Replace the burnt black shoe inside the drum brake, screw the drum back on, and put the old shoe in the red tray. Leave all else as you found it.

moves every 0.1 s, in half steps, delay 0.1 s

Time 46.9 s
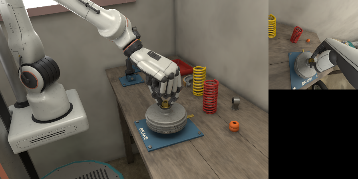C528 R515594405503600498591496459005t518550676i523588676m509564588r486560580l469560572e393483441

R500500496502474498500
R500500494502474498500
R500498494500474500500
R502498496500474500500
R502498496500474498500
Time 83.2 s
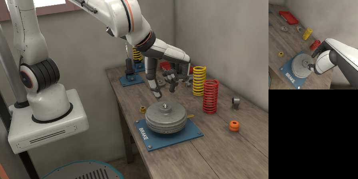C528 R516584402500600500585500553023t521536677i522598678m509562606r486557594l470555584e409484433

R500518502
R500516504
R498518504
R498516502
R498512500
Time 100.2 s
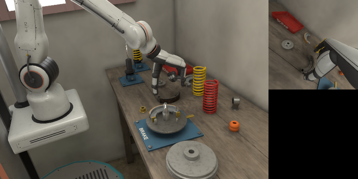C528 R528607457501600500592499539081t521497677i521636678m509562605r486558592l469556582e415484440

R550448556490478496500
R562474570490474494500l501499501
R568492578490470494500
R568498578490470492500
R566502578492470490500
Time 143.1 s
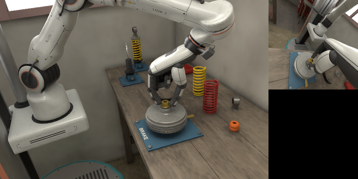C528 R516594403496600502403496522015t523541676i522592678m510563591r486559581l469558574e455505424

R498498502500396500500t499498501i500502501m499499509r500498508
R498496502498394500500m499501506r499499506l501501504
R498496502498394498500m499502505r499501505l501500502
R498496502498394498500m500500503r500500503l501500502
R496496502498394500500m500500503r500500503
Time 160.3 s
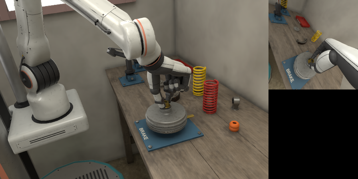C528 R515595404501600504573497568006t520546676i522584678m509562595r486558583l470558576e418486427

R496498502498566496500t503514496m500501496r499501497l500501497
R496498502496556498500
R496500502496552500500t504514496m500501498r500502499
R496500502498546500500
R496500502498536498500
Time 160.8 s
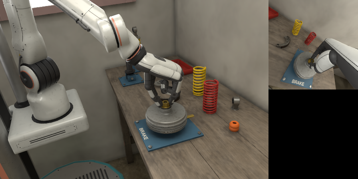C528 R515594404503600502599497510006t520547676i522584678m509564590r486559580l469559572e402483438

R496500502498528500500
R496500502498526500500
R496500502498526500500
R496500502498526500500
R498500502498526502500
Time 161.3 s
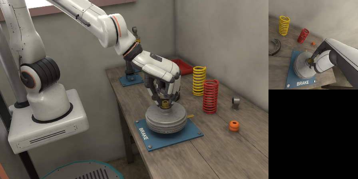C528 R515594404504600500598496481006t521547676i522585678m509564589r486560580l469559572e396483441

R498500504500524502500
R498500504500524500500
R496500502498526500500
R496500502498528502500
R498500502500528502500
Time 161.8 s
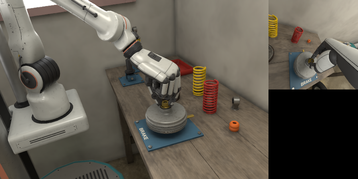C528 R515594404504600499591496458006t520547676i522585678m509564589r486560580l469559572e394483441

R498500502500528502500
R498500502498528502500
R498500502498528500500
R498500502498528500500
R498500502500538502500
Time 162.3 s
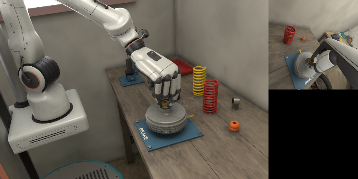C528 R515594404503600498577496436006t521547676i522585678m509564589r486560580l469559572e395483441

R498500502500562502500
R500500502498578502500
R500500502498590502500
R500498502498594502500
R502498502500600504500
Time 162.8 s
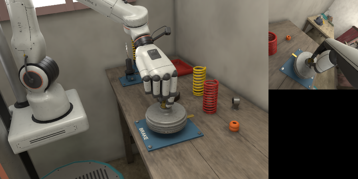C528 R515595404502600497527497404006t521547676i522585678m509564589r486560580l469559572e409484439

R502498502500604504500
R502498500500606504500
R502498500500606502500
R500498500500606502500
R500500500500608502500
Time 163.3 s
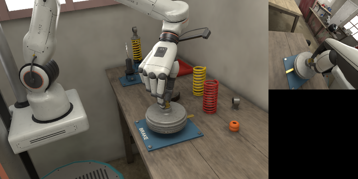C528 R515595404498600497436497424006t521547676i522585678m509564589r486560580l469559572e438492438

R502500500502606502500
R500498498502606502500
R500498498502608500500
R500500498502604500500
R498498498502574500500
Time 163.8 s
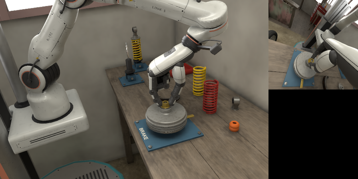C528 R515595404496600500401496514006t521547676i522585678m509564589r486560580l469559572e455504427

R498498500502532500500
R498498500502508498500
hold
hold
R498498500500498500500t503512497i502486496
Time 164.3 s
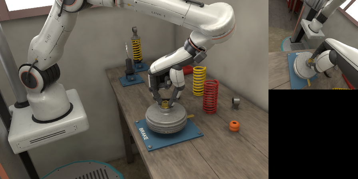C528 R515595404496600502411496546006t521547676i522585678m509564589r486560580l469559572e455505422

Rt501505498i501494498
Rt500499500i500501500
R498498500500498500500
Rt500499500i500501500
R498498500500492500500t500498500i500502500
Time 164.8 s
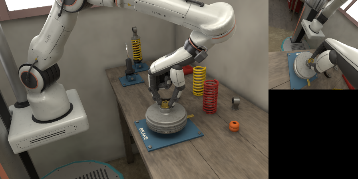C528 R515595404496600502411496545009t521545676i522587678m509564589r486560580l469559572e455505422

R498500502500454500500t500496500i499503500
R498500502500416498500t500493500i499508499m500497505r500500504l501498505
R498498504500398500500i499506500m500497507r500498505l500498505
R498496502498394500500i500504500m500499511r500498509l501497508
R498496502498394500500r500498507l500499505
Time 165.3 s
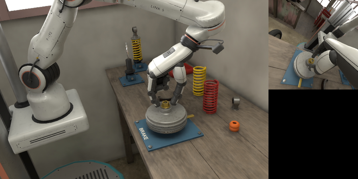C528 R515595404496600501401496484018t521538676i521595678m509561595r486559584l469557577e453503429

R498496502498394500500t500500501m500499505r500500505l500500504
R498496502498392500500m499500503r500500503l501500502
R496496502500394498500m499500503r500500503l501500502
R496496502500394498500l501500502
R496496502500396498500m500501502r500499502l500500502
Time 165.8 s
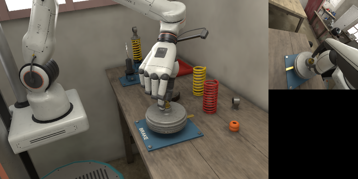C528 R515595404498600498461497408019t521538677i522596678m509561603r486558592l470556583e434490439

R496496502500398498500m500501502
R496496500500402496500
R496498500500410496500
R496498502500418496500
R496498502502426496500
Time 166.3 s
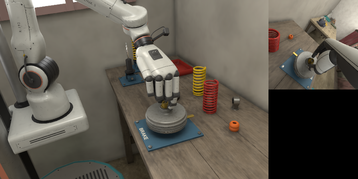C528 R515595404500600497550497413019t521538677i522596678m509561605r486557594l469556584e406483439

R496496500502446496500
R498496498500464496500
R500498500500472498500
R498500500502474498500
R500498498502474498500
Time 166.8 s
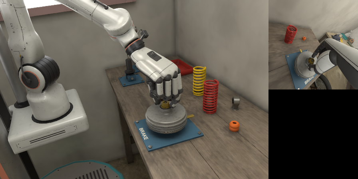C528 R515595404502600498582497442019t521538677i522596678m509561605r486557594l469556584e395483441

R500498498500474498500
R498498500500474500500
R498500500502474500500
R500500498502476498500
R500500498500476498500
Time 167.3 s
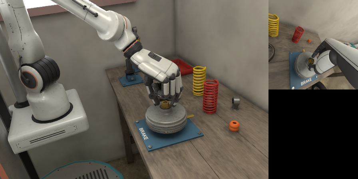C528 R515595404503600499593497464019t521538677i522596678m509561605r486557594l469556584e394483441

R498498500500474500500
R498498500502474500500
R500498500502476500500
R500498500500476500500
R500500500500474500500
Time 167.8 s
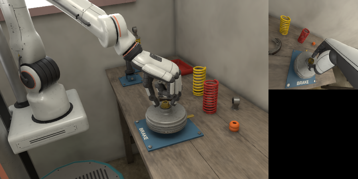C528 R515595404503600500599497487019t521538677i522596678m509561605r486557594l469556584e396483441

R500500502502472500500
R500500500502464500500
R500500500500454498500
R500500498502450498500
R500498498502444500500
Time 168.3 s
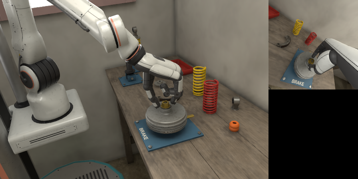C528 R515595404504600501598496521019t521538677i522596678m509561605r486557594l469556584e402483438

R500500498502432500500
R498502500502416500500
R498502498502406502500
R500502498502400502500
R500502498502396504500
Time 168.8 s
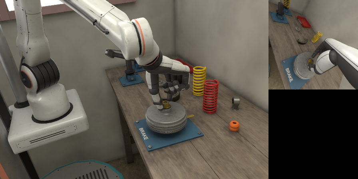C528 R515594404504600503557496582019t521538677i522596678m509561605r486557594l469556584e419487426

R500502498500394504500
R500502500500422504500
R498502500502466506500
R496500500
hold
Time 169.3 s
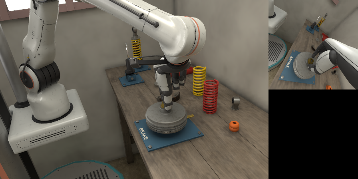C528 R515595404500600505495495600019t521538677i522596678m509561605r486557594l469556584e438496417

Rt501502500i499500500
Rt501506500i500496500
hold
Rt500505500i500495500
Rt500505500i500495500
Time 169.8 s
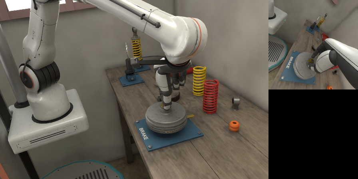C528 R515595404499600505495495600012t522544677i522593678m509561605r486557594l469556584e439496416

Rt500505500i500495500
Rt499500500i500495500
Ri500495500
Rt500499499i501494500
Rt500507498i500496499
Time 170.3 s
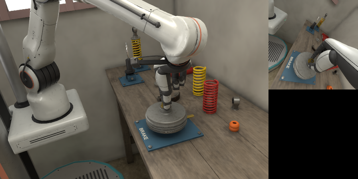C528 R515595404499600505495495600008t521544677i522586679m509562606r486557594l469556584e439496416

Rt501514497i501492497m500500496r500501496l501500497
Rt501519495i502486495r500500496l501501496
Rt502518495i503485495m500500495r500500496
R498498502498528500500t502518495i503484495m500500495r500500496l501501497
R498498502498570500500r500500496l501501497
R496500502500598498500m500500496r500501496l500501497
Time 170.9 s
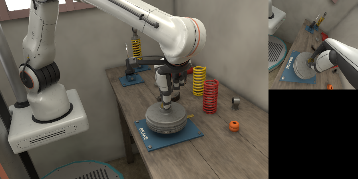C528 R515595404499600504504496600005t521547677i523585678m509562600r486557589l470557580e437495417

R496498502500606498500m500500496r500501496l500501497
R496498502498604498500
R496500502498600498500m500500496r499501496l500501497
R496500502498588496500
R496500502496572496500m500500496r499501497l500501497
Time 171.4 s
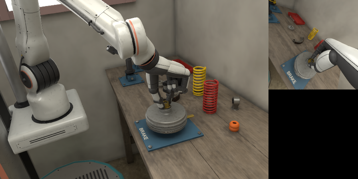C528 R515595404501600504582497557005t520547677i523585678m509562594r486558583l469559575e414485430

R498500504496558498500
R498500502498552500500t504517495m500501497r500502498
R496500502498548500500
R498500502498538498500
R498500502498530500500
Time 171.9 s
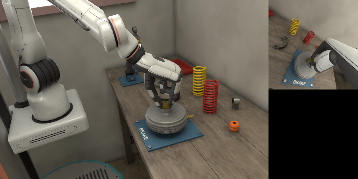C528 R515595404503600502600497503005t520548677i523585678m509563589r486560579l469560572e400483439

R498500502498526500500
R498500502498526500500
R498500502498524500500
R498500502498524502500
R498500502498526502500
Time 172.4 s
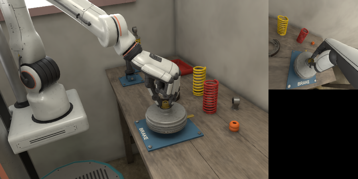C528 R515595404504600500597496478005t521548677i523585678m509563589r486560579l469560572e395483441

R498500502500526500500
R498500502500526500500t505517495m500501500r500501500
R498500502498526500500
R498500502498526502500
R498500502498528502500
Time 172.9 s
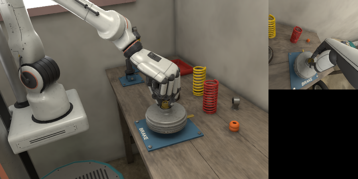C528 R515595404504600499589496455006t521548677i523585678m509564589r486561579l469560572e394483441

R500500502498528502500
R500500502500528500500
R500500502500528500500
R500500502498530502500
R500500502498550502500
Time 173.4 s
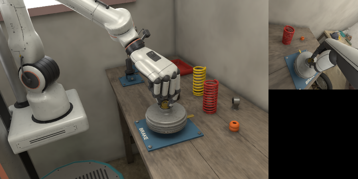C528 R515595404503600498574496433006t522548677i523586678m509564589r486561579l469560572e396483440

R500500502500574502500
R500500502498586502500
R502500502498594502500
R502500500498598502500
R502500500500600502500
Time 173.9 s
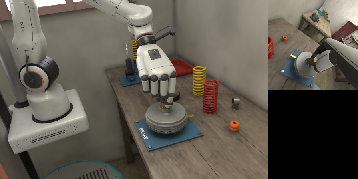C528 R515595404501600497516497401006t523548677i523586678m509564589r486561579l469560572e412484440

R502500500500604504500
R502500498500608504500
R502500498500608504500
R500500498500606502500
R500500498502606502500
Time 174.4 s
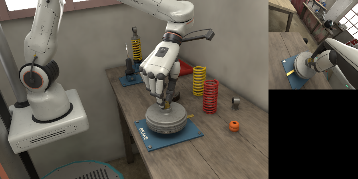C528 R515595404498600497427496432006t523548677i523586678m509564589r486561579l469560572e442494437

R500500498502608502500
R498500498502606500500
R498500498502606500500
R498498498502590500500
R498498498502550500500
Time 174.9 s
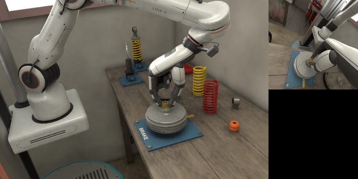C528 R516595404496600501403496525006t523548677i523586678m509564589r486561579l469560572e455505425

hold
hold
Rt502514496i502485495
Rt501506498i501494498
R498498500500498500500t500499500i500501500
Rt500499500i500501500
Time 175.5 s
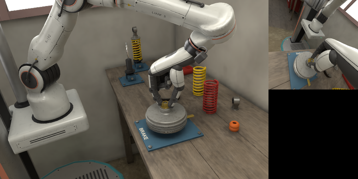C528 R516595404496600502411496546006t523548677i523586678m509564589r486561579l469560572e455505422

Rt500498500i500501500
R496500502500492500500t500498500i499502500
R496500502500454500500t500496500i499504500m500500501r500500501l500500501
R498498502500414498500t499492500i499508500m500501505r500499502l500499502
R500498504500398500500t499492500i499506500m500499507r500497509l501497507
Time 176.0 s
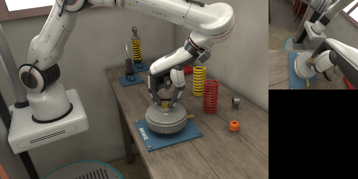C528 R515595404496600502405496531012t523544677i522590679m509564589r486561580l469560572e455505424

R498496502498394500500m500498511r500498506l501498505
R498496502498394500500t500499500m500499506r500496506l501498507
R496496502498396500500t500501500r500498505l501499506
R496496500498396500500i500499499m499500503l501498504
R498496500498396498500r500500503l500500502
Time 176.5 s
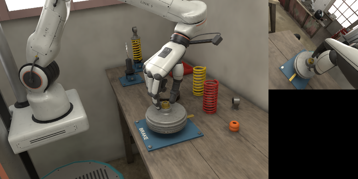C528 R515595404496600499422496437021t522537677i521596679m509563599r486556590l470556582e444495437

R498496502500394498500m500500503r500501502l500500501
R496496502500394498500m500500503
R496496502500398498500r500501501
R496498502500402496500m500500502
R496498500500410496500
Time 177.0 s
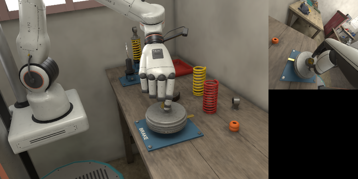C528 R515595404499600497509497400020t522538677i522596678m509562604r486557593l470556584e416485440

R496496500502416496500m500500501
R498496502502426496500
R498496500500446496500
R498498498500466496500
R498498500502474498500
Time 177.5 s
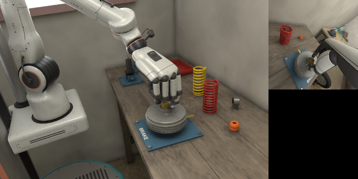C528 R515595404502600497573497432020t522538677i522596678m509562605r486557593l470556584e397483440

R498498500502474498500
R500498498500474498500
R500498498500474498500
R498498500502474500500
R498498500502474500500
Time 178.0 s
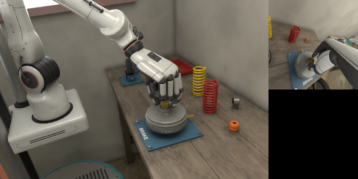C528 R515595404503600498588496453020t522538677i522596678m509562605r486557593l470556584e394483441

R500500498500476498500
R500500498500476498500
R498500500502476500500
R500498500502474500500
R500498500500474500500
